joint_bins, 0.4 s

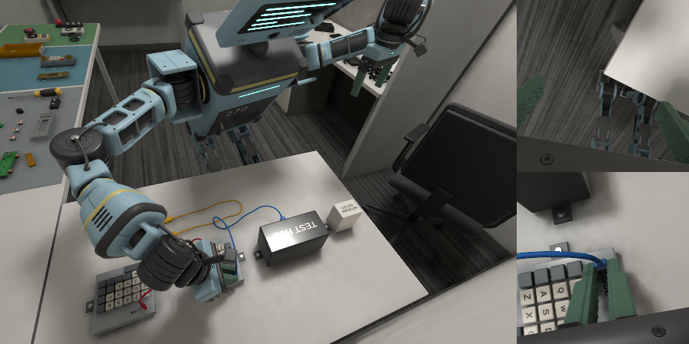R joints 124 62 -98 79 -57 67 113, 592 -360 38, 14 55 -83, 97 -26 -1, 10. L joints 157 45 -83 104 122 -111 67, 429 216 311, 0 0 -100, 0 -100 0, 110. Torso joints 297. Base. Camera 775 -466 628, -53 44 -73, 58 81 8

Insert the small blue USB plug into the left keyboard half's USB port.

128 129 129 128 129 128 128 68 128 128 128 128 128 128 128 255 128 128 128 128
